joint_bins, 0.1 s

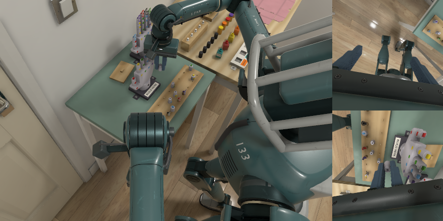R joints 114 65 -104 114 -78 93 -46, 400 -289 178, 0 0 -100, 100 8 0, 13. L joints 135 45 -98 118 -51 97 -107, 316 156 310, 0 0 -100, 0 -100 0, 110. Torso joints 313. Base. Camera 259 336 877, 9 -53 -84, -97 -25 5

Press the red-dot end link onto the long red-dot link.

130 115 129 113 132 130 140 0 128 128 128 128 128 128 128 255 128 128 128 128
